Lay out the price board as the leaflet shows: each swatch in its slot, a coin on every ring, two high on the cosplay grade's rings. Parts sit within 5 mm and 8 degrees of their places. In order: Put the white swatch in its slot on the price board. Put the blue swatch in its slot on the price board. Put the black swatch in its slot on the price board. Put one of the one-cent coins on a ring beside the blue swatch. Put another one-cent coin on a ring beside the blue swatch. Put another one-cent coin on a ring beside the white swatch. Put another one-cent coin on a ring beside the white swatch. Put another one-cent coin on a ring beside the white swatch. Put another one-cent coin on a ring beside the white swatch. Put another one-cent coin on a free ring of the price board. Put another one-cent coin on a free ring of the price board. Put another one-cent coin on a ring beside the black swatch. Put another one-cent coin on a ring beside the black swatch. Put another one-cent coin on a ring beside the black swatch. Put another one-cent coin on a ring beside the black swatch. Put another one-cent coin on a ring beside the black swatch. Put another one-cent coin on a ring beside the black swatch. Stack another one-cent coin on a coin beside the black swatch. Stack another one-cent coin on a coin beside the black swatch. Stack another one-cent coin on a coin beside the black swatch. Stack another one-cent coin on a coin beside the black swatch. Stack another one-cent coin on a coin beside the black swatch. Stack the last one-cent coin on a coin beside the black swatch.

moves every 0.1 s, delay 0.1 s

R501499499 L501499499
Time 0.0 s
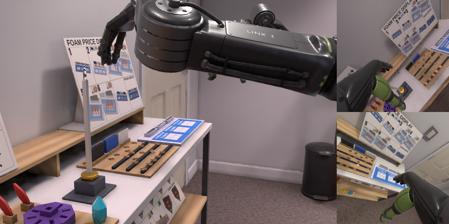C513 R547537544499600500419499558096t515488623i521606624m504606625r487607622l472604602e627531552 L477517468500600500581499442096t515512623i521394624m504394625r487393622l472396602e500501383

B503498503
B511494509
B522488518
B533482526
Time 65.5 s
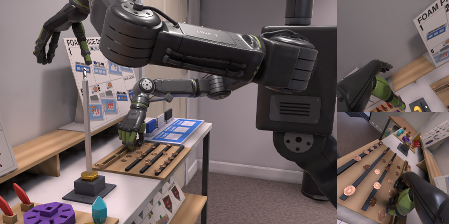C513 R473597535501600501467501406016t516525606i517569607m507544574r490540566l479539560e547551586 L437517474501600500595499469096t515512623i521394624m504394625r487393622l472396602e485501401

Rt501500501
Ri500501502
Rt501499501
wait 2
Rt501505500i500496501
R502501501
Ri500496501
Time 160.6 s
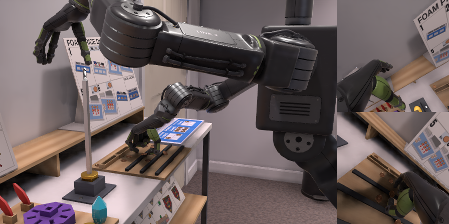C513 R480594516497600501406497534017t517524607i517569608m507544574r490540566l479539559e542560573 L437518474501600500595499469096t515512623i521394624m504394625r487393622l472396602e485501401

Rt500502500i501495500
R501499501t500502500i501495500
Rt500502500i501495500
Rt500503500i500495500
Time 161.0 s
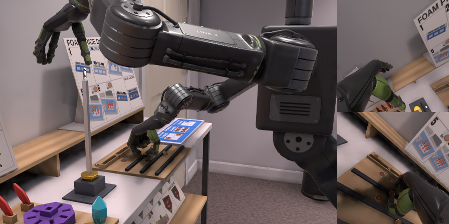C513 R480595516498600501406497534008t517529607i518562608m507544574r490540566l479539559e543561573 L437518474501600500595499469096t515512623i521394624m504394625r487393622l472396602e485501401

Ri500499500
Rt500501499i500498499r500500499
Rt501503498i501496497m500500497r500500497l500500498
Rl501500497
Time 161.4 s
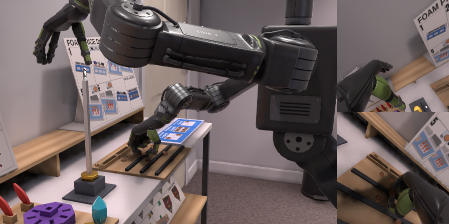C513 R480595516497600501406497534006t517531607i518560608m507544574r490540566l479539559e543561573 L437517474501600500595499469096t515512623i521394624m504394625r487393622l472396602e485501401

Rt501504499i501495498m500500497r500500497
Rm500500497r500500497l501501497
R501499500m500500497r500500497
R501496500t500503498m500500497r500500497l500500498
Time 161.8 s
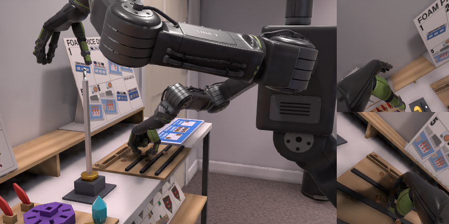C513 R480595516497600501406497534005t518532607i518560608m507544570r491540562l479539556e543561573 L437517474501600500595499469096t515512623i521394624m504394625r487393622l472396602e485501401

R501491501500499501500m500500497l500500498
R502484503500497501500
R505480509500496500500m500500497r499501498l500501499
R513483525500493499500e515485528
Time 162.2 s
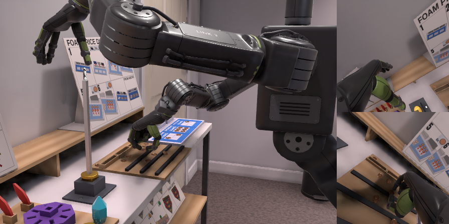C513 R480590517497600501405497531005t518532607i518560608m507544566r491540559l479539553e542559574 L437518474501600500595499469096t515512623i521394624m504394625r487393622l472396602e485501401

R520488542500490499500e533482543
R523493551500489500500r500502499l500501499e546481547
R525498552500489500500e553480543
R525499552500490499500e557476538
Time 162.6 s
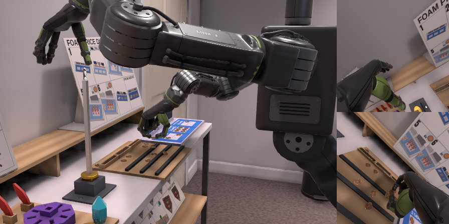C513 R488586535497600501402497517005t518532607i518560609m507544564r490541558l478541552e555552590 L437518474501600500595499469096t515512623i521394624m504394625r487393622l472396602e485501401

R524499551500490499500e558472532
R523500551499490500500e558468526
R523500551499489500500
R524499551500489499500
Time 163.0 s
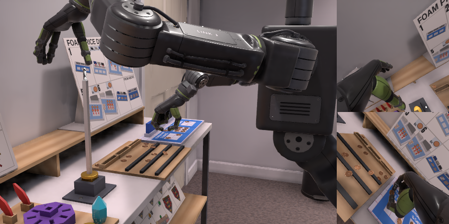C513 R498587558498600501400498502005t518532607i518560609m507544564r490542557l478541552e579541605 L437518474501600500595499469096t515512623i521394624m504394625r487393622l472396602e485501401

R524499551500490499500
R523499551500490500500
R523499551500489500500
R524499551500489499500
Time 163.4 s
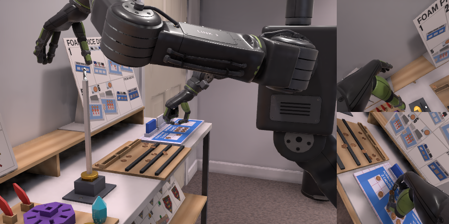C513 R507587581499600501401499486005t518532607i518560609m507544564r490542557l478541552e600526609 L437517474501600500595499469096t515512623i521394624m504394625r487393622l472396602e485501401

R524499551500490499500
R523499551500490500500
R523500550500489500500
R523502549500489500500
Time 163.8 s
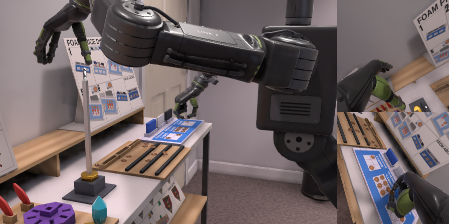C513 R517587604500600501404500471005t518532607i518560609m507544564r490542557l478541552e611518608 L437517474501600500595499469096t515512623i521394624m504394625r487393622l472396602e485501401

R521506545500489500500
R515511530501491500500t499502499i501494497m500501500
R508515514501494499500
R503513504
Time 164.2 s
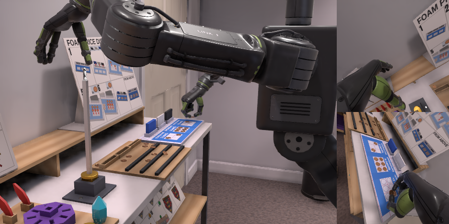C513 R525591621500600501409500458005t518532607i518560609m507544564r490542557l478541552e611517608 L437517474500600500595499469096t515512623i521394624m504394625r487393622l472396602e485501401

R501508500
hold
hold
R500499499
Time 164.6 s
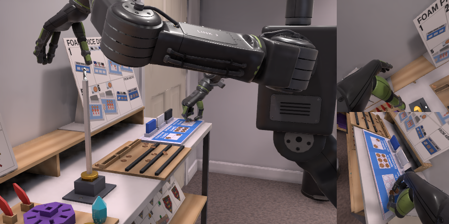C513 R525594621501600501410501457005t518532607i518560609m507545564r490542557l478541552e610519608 L437517474501600500595499469096t515512623i521394624m504394625r487393622l472396602e485501401

hold
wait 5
R501498498500499501500
R501498497
R500498498500500500500
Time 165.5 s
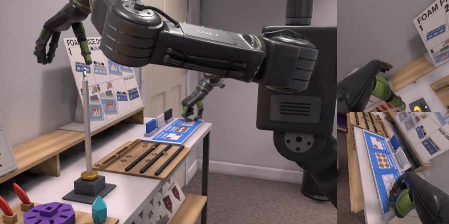C513 R525594621500600501410501456005t518532607i518560609m507545564r490542557l478541552e610519608 L437517474501600500595499469096t515512623i521394624m504394625r487393622l472396602e485501401

hold
R500499499
Ri501496498
R500501499t499501499i500498499
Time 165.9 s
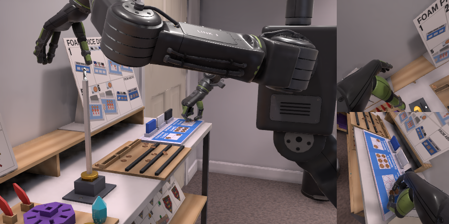C513 R525594621500600501410501456005t518532607i518560609m507545564r490542557l478541552e610519608 L437517474501600500595499469096t515512623i521394624m504394625r487393622l472396602e485501401

R500503499t500499500i500501500
R500503499500500499500t500496500i499503500
R500500499t500494500i500506500
R500495499500501500500t500493500i499512500m500499504r500499504l500499503
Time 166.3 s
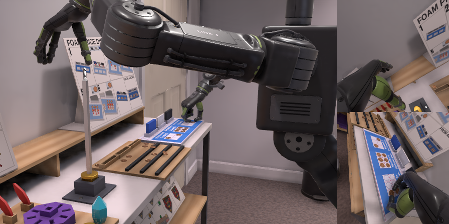C513 R524596621501600501410501456008t517529607i518561608m507545564r490542557l478541552e609520609 L437517474501600500595499469096t515512623i521394624m504394625r487393622l472396602e485501401

R500490499i499511499m500500506
R499484497500503500500i499505499m500500506
R497480491500505500500i499500500m500500505r500500502l500500502
R490482475500508501500i500498500m500499504r500500502
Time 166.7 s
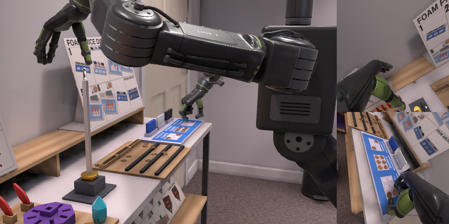C513 R524591620501600500409501459019t517524607i517572607m507544570r490541561l478540555e610519608 L437517474501600500595499469096t515512623i521394624m504394625r487393622l472396602e485501401

R483487460500510501500t499501499l500500502
R479492452500511501500r500500502
R478496451500512500500r500500502l500500502
R478499450500512500500r500500502
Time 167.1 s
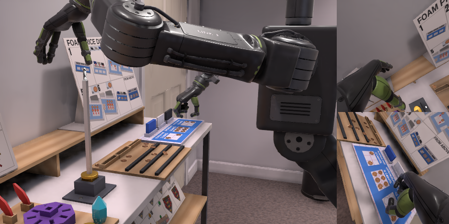C513 R517587603500600501404500473017t517524606i517570608m507543574r490541564l478540557e612517608 L437517474501600500595499469096t515512623i521394624m504394625r487393622l472396602e485501401

R479499450500512501500l501500501
R479498450500512501500r500499501e476518503
R478498451500512501500r500499501l501499501e469522502
R478498452500512501500e464527500
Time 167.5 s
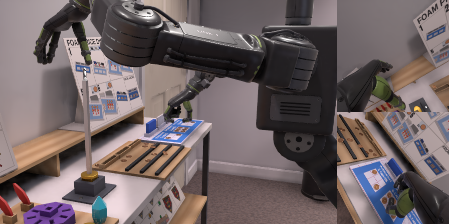C513 R507587582500600501400500491017t517525606i517570608m507543574r490541565l479540559e604524609 L437517474501600500595499469096t515512623i521394624m504394625r487393622l472396602e485501401

R478499451500512501500e459531497
R478498451500512501500e452533492
R478498451500512501500e447533486
R479499451501512500500e444533480
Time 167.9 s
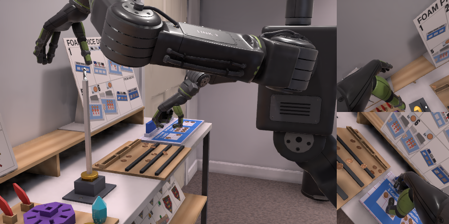C513 R498587561498600500400498509017t517525606i517570608m507543574r490540566l479539559e586536607 L437518474501600500595499469096t515512623i521394624m504394625r487393622l472396602e485501401

R479500451501512500500e441530473
R479502452500512501500
R480506455500511501500
R487511469501509500500
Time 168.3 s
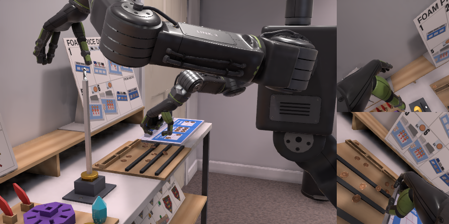C513 R488587540497600501404497526017t517525606i517570608m507543574r490540566l479539559e562549596 L437518474501600500595499469096t515512623i521394624m504394625r487393622l472396602e485501401

R495515485501505500500
R499513495500503500500
R501509499
R501504500
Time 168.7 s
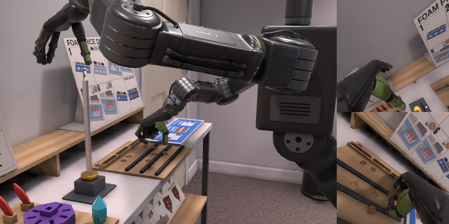C513 R486593533498600502406498534017t517525606i517570608m507543574r490540566l479539559e554556587 L437517474501600500595499469096t515512623i521394624m504394625r487393622l472396602e485501401

hold
hold
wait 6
R501500501
hold
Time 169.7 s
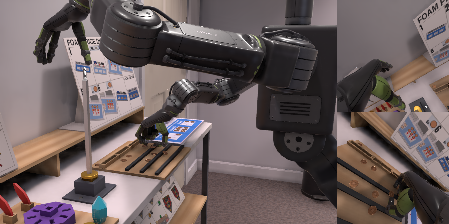C513 R486594533498600502406497534017t517525606i517570608m507543574r490540566l479539559e554557587 L437518474501600500595499469096t515512623i521394624m504394625r487393622l472396602e485501401

R501499501
hold
hold
R501501499500500501500t501504500i501495500
R501502499
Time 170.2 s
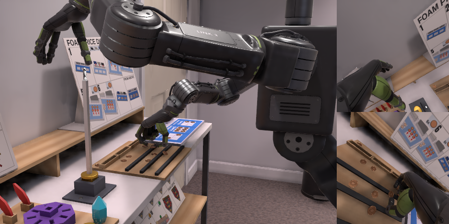C513 R486594534498600502406497534017t517525606i517570608m507543574r490540566l479539559e554557587 L437517474501600500595499469096t515512623i521394624m504394625r487393622l472396602e485501401

Rt501504500i501495500
Ri500495500
Rt500502500i500495500
Ri500495500
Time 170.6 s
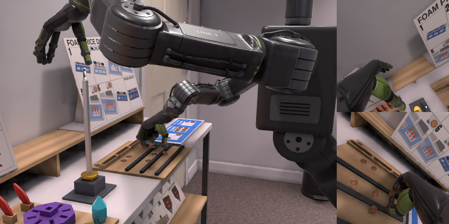C513 R486595533497600502406497534010t518529606i518564608m507543574r490540566l479539559e555557587 L437517474501600500595499469096t515512623i521394624m504394625r487393622l472396602e485501401

Rt500503500i501495500
Rt500503500i501495500
Rt500499500i500499500
Rt500502498i500498498m500500499r500500499l500500499
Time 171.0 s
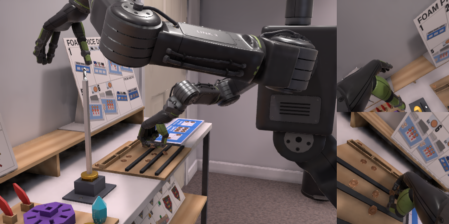C513 R486595533497600502406497534006t517530607i518559608m507543574r490540566l479539559e555557587 L437517474501600500595499469096t515512623i521394624m504394625r487393622l472396602e485501401

R501500500t500504498i500497497m500500497r500500497l500500497
Rt501505498i501496498
Rm500500497r500500497
R501499500m500500497r500500497l501501498
